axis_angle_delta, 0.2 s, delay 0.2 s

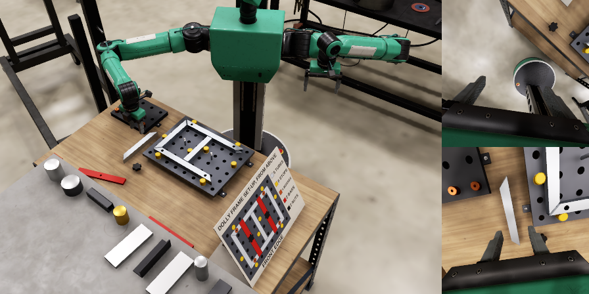R 513 -428 137, 0 0 -100, 47 88 1, 48. L 382 333 332, 0 0 -100, 0 -100 0, 110. Base. Camera 1726 176 1411, -67 -13 -74, -16 99 -3

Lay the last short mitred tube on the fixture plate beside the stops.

right position: 0.8 -1.9 0.0; rotation: -0.65 -0.58 -0.49 0.4
left position: 0.0 0.0 0.0
base: 0.0 0.0 0.0
